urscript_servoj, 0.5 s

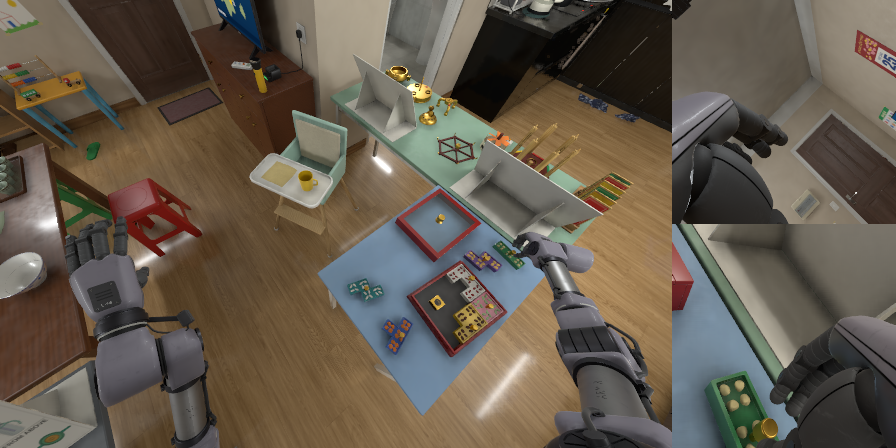R joints 7 50 47 52 -33 4, 378 -767 60, 0 0 -100, 81 -59 0, 27, tips 15 26 124, 22 68 125, 5 68 125, -11 40 66, -27 38 60. L joints -8 11 137 -27 -37 19, 483 344 449, 82 33 -46, -51 6 -86, 96, tips 15 12 123, 26 -105 124, 5 -106 125, -16 -106 122, -40 -102 103. Torso joints 548. Base. Camera 223 -15 863, 47 -11 -88, -23 -97 0
servoj([0.1164, 0.8759, 0.8260, 0.9068, -0.5717, 0.0652]) # right
rq_move(182) # right
set_thumb([0.015, 0.026, 0.124]) # right
set_index([0.022, 0.068, 0.125]) # right
set_middle([0.005, 0.068, 0.125]) # right
set_ring([-0.011, 0.040, 0.066]) # right
set_little([-0.027, 0.038, 0.060]) # right
servoj([-0.1355, 0.1988, 2.3916, -0.4764, -0.6385, 0.3325]) # left
rq_move(0) # left
set_thumb([0.015, 0.012, 0.123]) # left
set_index([0.026, -0.105, 0.124]) # left
set_middle([0.005, -0.106, 0.125]) # left
set_ring([-0.016, -0.106, 0.122]) # left
set_little([-0.040, -0.102, 0.103]) # left
set_torso([0.548])
set_base([0.000, 0.000, 0.0000])

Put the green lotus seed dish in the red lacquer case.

servoj([0.1956, 0.8402, 0.7104, 0.9349, -0.5442, -0.0487]) # right
rq_move(226) # right
set_thumb([0.015, 0.035, 0.124]) # right
set_index([0.022, 0.061, 0.125]) # right
set_middle([0.005, 0.058, 0.125]) # right
set_little([-0.027, 0.038, 0.059]) # right
set_base([0.000, 0.000, 0.0006])
